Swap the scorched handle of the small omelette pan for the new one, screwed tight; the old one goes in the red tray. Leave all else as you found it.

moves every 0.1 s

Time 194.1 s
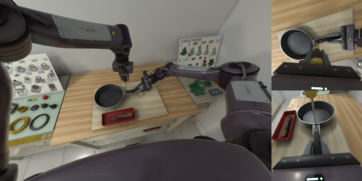C553 R503641357425564485480500598028e597558311 L486607354500600501598500482029e446511290

L498503498500516500500e501506504
L498502498500516500500
L498502498500516501500
L499502498500516501500e504504502
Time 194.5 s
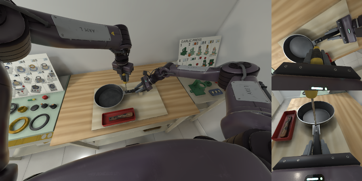C553 R503641357425564485480500598028e597558311 L486607354501600501592500460029e446511290

L499502498500516501500
L498502498500517501500
L498502498500517500500e504503502
L498502498500514500500
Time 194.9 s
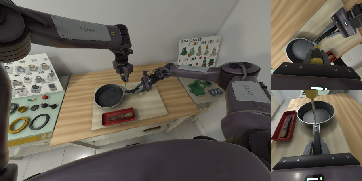C553 R503641357425564485481500598028e597558311 L486607354501600501581500442029e445511290

L499502498500510501500
L499502498500508501500e504505503
L499502498499508501500
L499502498499507500500
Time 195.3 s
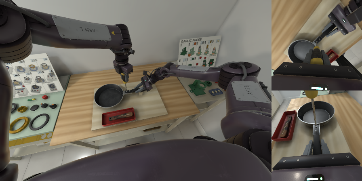C553 R503641357425564485480500598028e597558311 L486607354501600500576500434029e446512291

L499502498500507500500
L499502498500508500500
L499502498500508501500
L499502498500508501500
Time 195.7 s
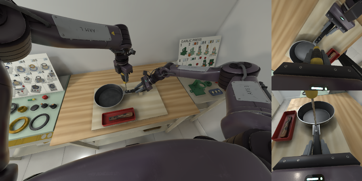C553 R503641357425564485480500598028e597558311 L486607354501600501570500429029e446511290

L499502498500508500500
L499502498500508500500
L499502498500508500500e502504503
L499502498500507501500
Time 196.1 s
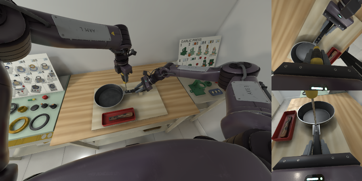C553 R503641357425564485480500598028e597558311 L486607354501600501564500423029e446511290

L499502498500507500500
R499499499500500500500 L499499499500499500500
hold
hold
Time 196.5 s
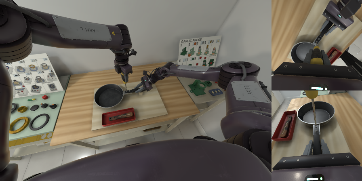C553 R503641357425564484480500598028e597558311 L486607354501600500565500424029e446511290

hold
hold
L499494498
L499490498500497500500
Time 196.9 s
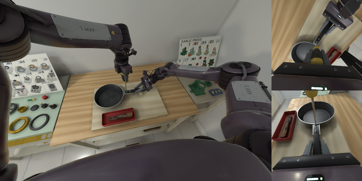C553 R503641357425564484480500598028e597558311 L486607354500600501564500424029e446511290

L500490500500480500500
L501496501500461500500
L501499501500453500500
L500499501500452500500
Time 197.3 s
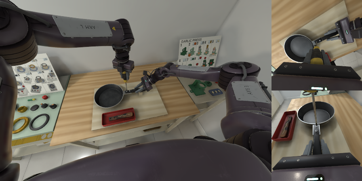C553 R503641357425564485480500598028e597558311 L487604354500600501593500463029e445514291

L500499501500452500500
L501499500500452500500
L501499500500452500500e503512505
L500499500500453500500e505507503
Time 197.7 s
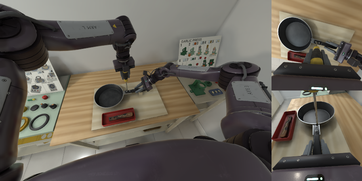C553 R503641357425564485480500598028e597558311 L487604356500600501590500543029e445519294

L501499501500453500500e508503501
L501499500500452500500e508502501
L501499500500451500500e507503501
L501499500500452500500e508503501
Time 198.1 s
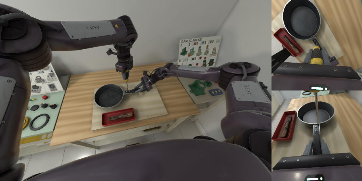C553 R503641357425564485480500598028e597558311 L488604356499600500538500593029e446519294

L501499500500452500500e508504501
L501498501500452500500e507504501
L501499501500452499500e507503501
L501499500500452499500e507502501
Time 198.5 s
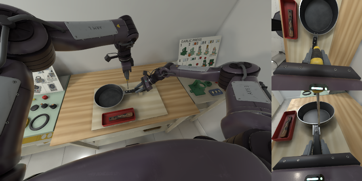C553 R503641357425564485480500598028e597558311 L489604357500600500466500594029e448520294

L501498500500452500500e508503501
L501498500500452500500e509504502
L501499500500452500500e508504501
L501499500500452500500e506505501
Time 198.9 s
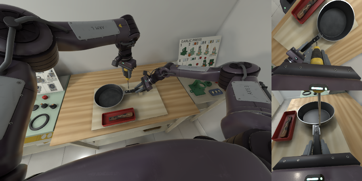C553 R503641357425564485480500598028e597558311 L490603358500600500412500547029e450520295

L501498501500451500500e507505501
L501499500500455499500
L501499499500472499500
hold
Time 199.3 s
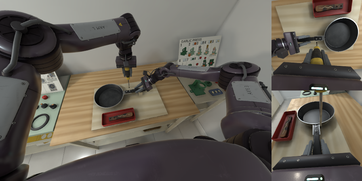C553 R503641357425564485480500598028e597558311 L491603359501600500400501497029e451522295

L499499498500499500500
hold
L499499497
L500500493501500500500
L502501488
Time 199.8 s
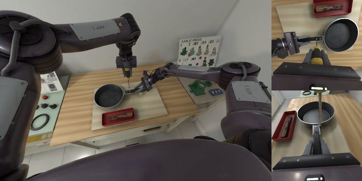C553 R503641357425564485480500598028e597558311 L491603359501600500400501496029e449522295

L502503487
L501504490
L500506494500500501500
L499506497500503501500
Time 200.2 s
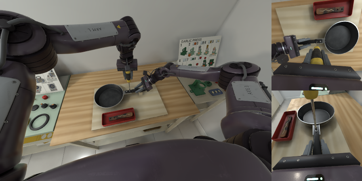C553 R503641357425564485480500598028e597558311 L492605355500600500400500496029e447522295

L499504498500522500500
L498501498500542500500e505491496
L498500498500550500500
L499500498500551500500
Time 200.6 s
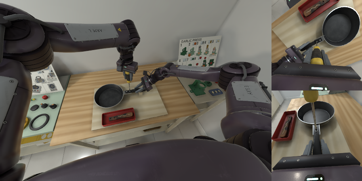C553 R503641357425564485480500598028e597558311 L492606355500600501407500538029e448519294

L499501498500552500500e509489495
L499500498500552500500
L499500498500552500500e508495497
L499500498500551501500e506502500
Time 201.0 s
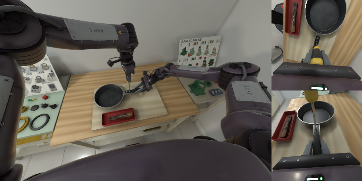C553 R503641357425564485480500598028e597558311 L492607355501600500462500592029e450514292

L499500498500551500500e505504502
L499500498500552500500e504504502
L499500498500552500500e505503502
L499501498500552500500e505503502
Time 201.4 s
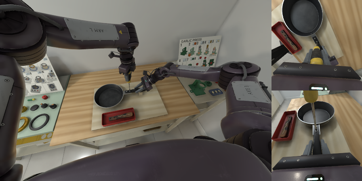C553 R503641357425564485480500598028e597558311 L492606355500600500548500588029e450514292

L499501498499552500500e505504502
L499501498499552500500e505504502
L499501498500552500500e505504502
L499500498500552500500e504505502
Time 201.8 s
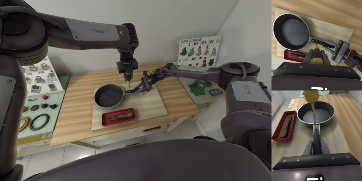C553 R503641357425564485480500598028e597558311 L492607355500600500596500527029e451514292

L499500498500551500500e504505502
L499500498500551500500e505503502
L499501498500552501500e505503502
L499501498500552501500e504505502
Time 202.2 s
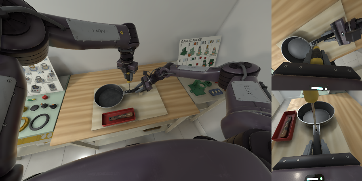C553 R503641357425564485480500598028e597558311 L492607355500600500587500451029e451514292

L498501498500552500500e503504502
L498500498499552500500e503503501
L498500498500551500500e504502501
L499501498500551501500e504503501
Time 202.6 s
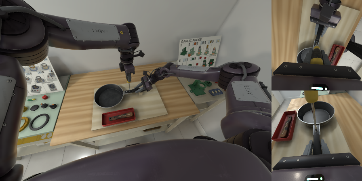C553 R503641357425564485480500598028e597558311 L492607355500600500536500407029e451514292

L499500498500552501500e505502501
L498500498500549501500
L498501498500530500500
L498500498500510500500
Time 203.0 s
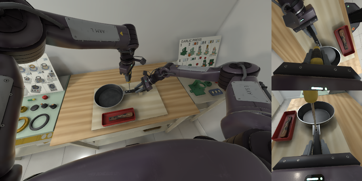C553 R503641357425564485480500598028e597558311 L492607355500600501463501407029e451512291

hold
hold
L499497499
L499495498500496500500
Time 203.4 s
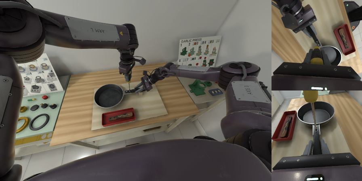C553 R503641357425564485480500598028e597558311 L492606355500600501461501408029e451512291

L499495498500478500500
L499497499500458500500
L499499500500449500500
L499499499500448500500
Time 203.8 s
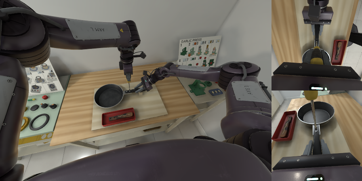C553 R503641357425564485480500598028e597558311 L492605355499600500523500403029e450515292

L499499499500449500500
L498499498500449500500
L498499498500449500500e500510504
L498499499501448500500e503504502
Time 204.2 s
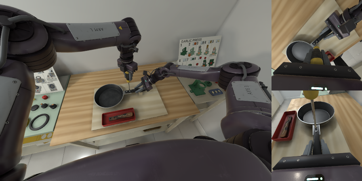C553 R503641357425564485480500598028e597558311 L492605355500600500585500448029e448520295

L499499498501448500500e503500500
L499499498500449500500e504501500
L499499498500448500500e504503501
L499500498500448500500e503504501
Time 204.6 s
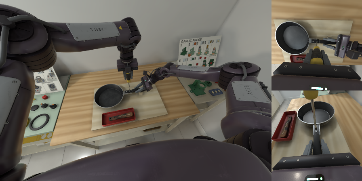C553 R503641357425564485480500598028e597558311 L492605355500600500597501524029e448520295

L499500498500448500500e502502500
L499499498500448500500e503501500
L499498498500448500500e502503501
L499499498500449500500e501504501
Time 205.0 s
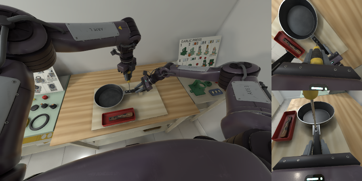C553 R503641357425564485480500598028e597558311 L492605355500600500551500586029e448520295

L499500498500449500500e502501500
L499499498500448500500e503501500
L499499498500448500500e502502500
L499499498500448500500e501502500
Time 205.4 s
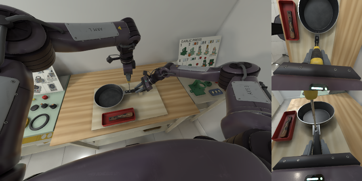C553 R503641357425564485480500598028e597558311 L492605355500600500485500599029e448520295

L499499498500448500500e502501500
L499499498500448500500e502501500
L500499498501448500500e502503501
L500499498501448499500e501502501
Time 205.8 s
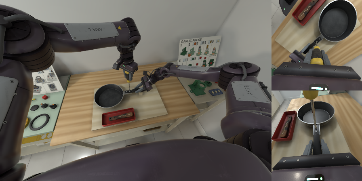C553 R503641357425564485480500598028e597558311 L492605355500600501419500558029e447520295

L499500498500448499500e503503501
L498500499500452499500e503504502
L499503498500470500500
L499505498500493500500
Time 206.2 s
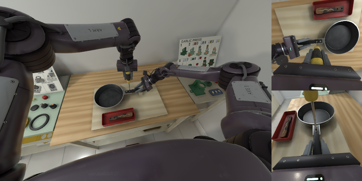C553 R503641357425564485480500598028e597558311 L492606355500600501400500497029e447521295

L499504498500521500500
L499502498500542500500
L499502498500551500500
L499501498500553500500
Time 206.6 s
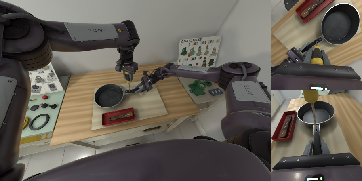C553 R503641357425564485480500598028e597558311 L492607355501600501416500555029e448518294

L499501498500553500500
L499501498500553501500
L499501498500552501500
L499501498500552500500e506500500
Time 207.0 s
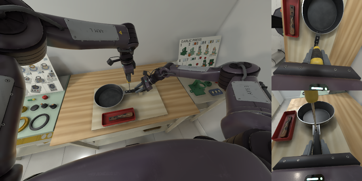C553 R503641357425564485480500598028e597558311 L492607355500600500480500598029e450514292

L499501498500552500500e503505503
L499501498500553500500e504505503
L499501498500552500500e504504502
L499501498500552500500e504505502
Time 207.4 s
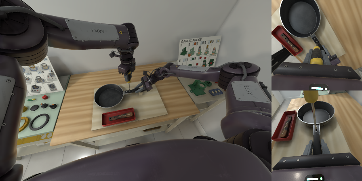C553 R503641357425564485480500598028e597558311 L492607355500600500556500583029e450514292

L499501498500552500500e505504502
L499501498500552500500e505503502
L499501498500552500500e505503502
L499501498500552501500e505504502
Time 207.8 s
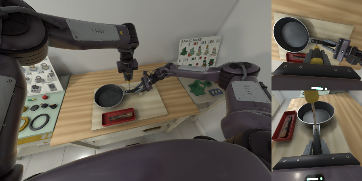C553 R503641357425564485480500598028e597558311 L492607355500600500598500518029e451514292

L499501498500552501500e505504502
L499501498500552500500e504504502
L498501498500552500500e503504502
L498501498500552500500e504504502
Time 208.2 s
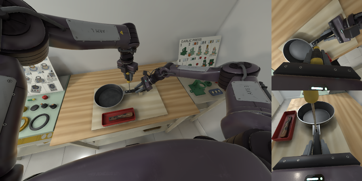C553 R503641357425564485480500598028e597558311 L492607355500600500582500443029e451514292

L499501498500552500500e505503502
L499501498500552501500e505502501
L499501498500552501500e504504502
L498501498500552500500
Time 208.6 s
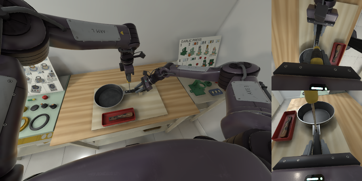C553 R503641357425564485480500598028e597558311 L492607355500600501517501401029e451514292

L498501498500552500500e503502501
L499501498500548501500e502505502
L499501498500529500500
L499501498500510500500
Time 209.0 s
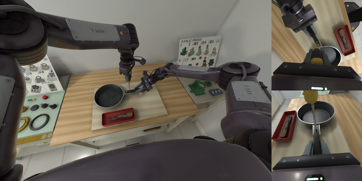C553 R503641357425564485480500598028e597558311 L492607355500600501462501408029e451514292

hold
hold
L499498498
L499495498500496500500
L499494499500478500500
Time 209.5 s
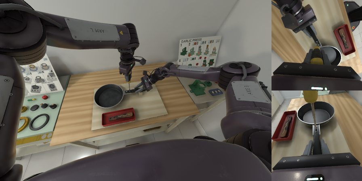C553 R503641357425564485480500598028e597558311 L492606355500600501463501407029e451513291

L499496499500458500500
L499499499500449500500
L498500499500448500500
L498500498500449500500
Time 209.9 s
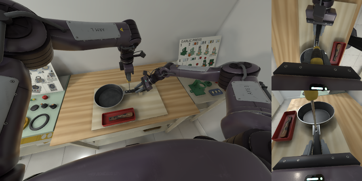C553 R503641357425564485480500598028e597558311 L492605355499600500532500405029e449518294

L499499498500449500500e500509503
L499499499501448500500e503503501
L499499498501448500500e505501501
L499499498500449500500e503503501
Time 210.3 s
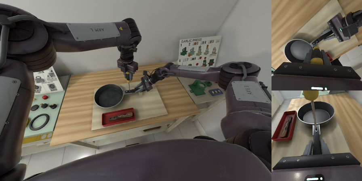C553 R503641357425564485480500598028e597558311 L492606355499600500585501448029e449520294

L498499498500449500500e503503501
L498499498500448500500e503503501
L499499498500448500500e503502500
L499499498500448500500e504503501
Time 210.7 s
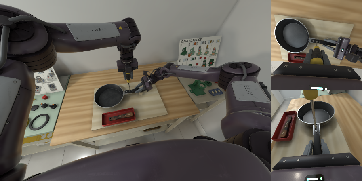C553 R503641357425564485480500598028e597558311 L492605355500600500594501533029e448520295

L499499498500448500500e503503501
L499499498500448500500e501502500
L499499498501448500500e501501500
L499499498501448500500e502502501
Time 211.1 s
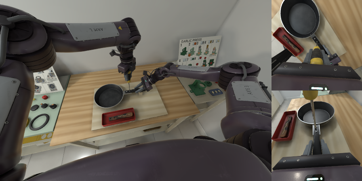C553 R503641357425564485480500598028e597558311 L492605355500600500551500586029e448520294

L499499498500449499500e502502501
L499500498500448499500e502501501
L499499498500448500500e502501500
L499499498500448500500e503502501
